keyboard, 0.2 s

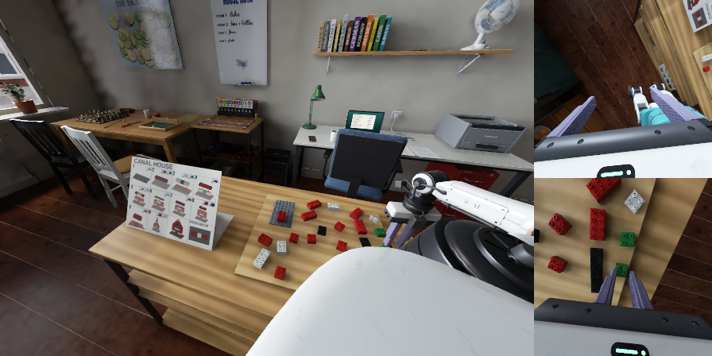R 445 534 401, 0 100 0, 99 0 -14, 29. L -386 103 -96, 0 100 0, 65 0 76, 128. Base. Head -49 33. Camera 597, 0 55 84, 100 0 0

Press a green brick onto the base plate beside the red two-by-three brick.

R> a4 f2 w1 e2
